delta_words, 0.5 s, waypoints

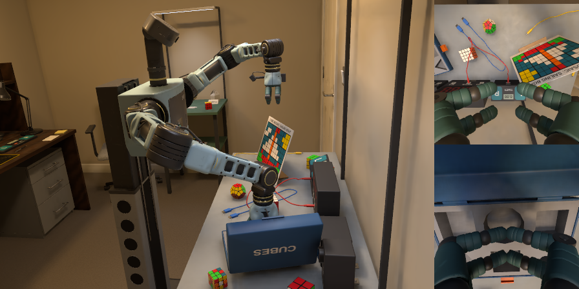R 95 643 947, -1 100 0, -100 -1 -6, 0, tips 19 -7 108, 19 7 109, -19 7 109, -19 -7 109. L 200 332 1409, 0 100 0, 20 0 98, 23, tips 19 20 109, 19 -19 109, -19 -20 109, -19 20 109. Base. Camera 701, -2 32 95, 100 8 0

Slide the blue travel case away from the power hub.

R right 4 down 42 near 7 cw 1t500501499i500499499m500499499r500501499 L away 1 tipaway 1 open 1t500500500i500499500m500500500r500500500 B500500500
